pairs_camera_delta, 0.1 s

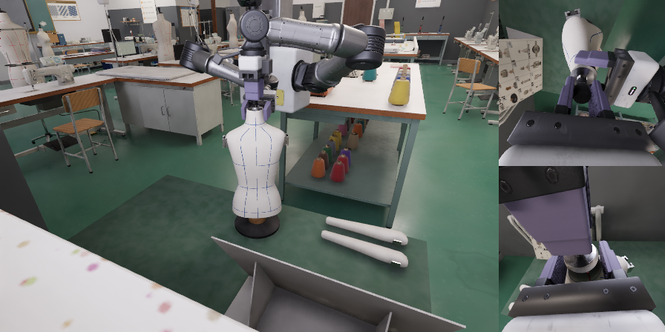R 16 -155 817, -23 62 -75, -97 -9 23, 54. L 15 -202 791, 3 89 46, 36 -44 82, 26. Base. Camera 647, -3 -89 -46

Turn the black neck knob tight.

R: position x=+0 y=+0 z=+0 rotation rx=+0.1 ry=-0.2 rz=+0.1 grip=-10 | L: position x=+0 y=+1 z=+0 rotation rx=+0.9 ry=+27.9 rz=+14.5 grip=-3
